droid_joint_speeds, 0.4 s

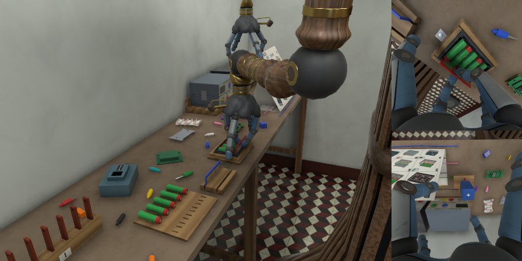R joints 91 63 -103 105 60 -85 -26, 517 -542 281, 0 0 -100, 71 71 0, 121, tips 0 -70 179, 146 0 158, 0 70 179, -146 0 158. L joints -29 0 -21 89 0 -89 -131, 378 -109 52, 0 0 -100, 100 0 0, 0, tips 0 10 179, 116 0 177, 0 -9 179, -116 0 177. Torso joints 634. Base. Camera 35 820 513, 46 -80 -39, -88 -47 -5

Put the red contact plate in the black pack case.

[0.00, 0.00, 0.00, 0.00, 0.00, 0.00, 0.00, 0.38, 0.000, 0.000, 0.000, 0.000, 0.000, 0.000, 0.000, 0.000, 0.000, 0.000, 0.000, 0.000, 0.00, 0.00, 0.00, 0.00, 0.00, 0.00, 0.00, 0.97, 0.000, 0.016, 0.003, 0.007, 0.000, -0.004, 0.000, -0.020, 0.005, -0.007, 0.000, -0.004, 0.000, 0.000, 0.000, 0.000]
